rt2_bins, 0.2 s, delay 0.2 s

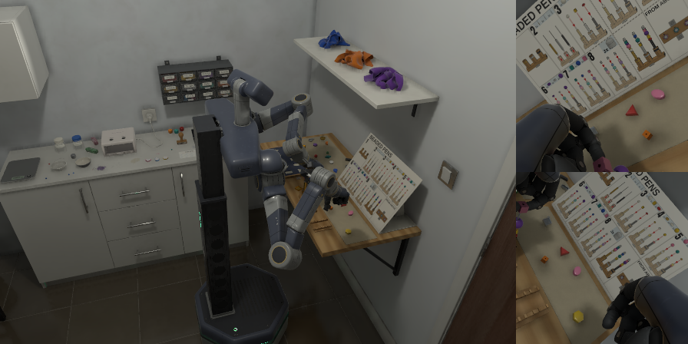R 320 -292 1066, 0 0 -100, 87 49 0, 13, tips 17 27 106, 18 66 108, 6 43 74, -10 40 66, -21 39 59. L 344 -62 1021, 0 0 -100, -99 -14 0, 3, tips 18 -34 106, 19 -58 108, 6 -45 65, -10 -42 58, -22 -41 53. Base. Camera -297 -1358 2062, 23 79 -57, 96 -28 0

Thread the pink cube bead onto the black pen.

0 128 128 128 128 128 128 220 128 128 128 128 128 128 128 128 128 128 128 128 128 128 128 128 129 125 128 128 128 254 128 128 128 128 128 128 128 128 128 128 128 128 128 128 128 128 128 128
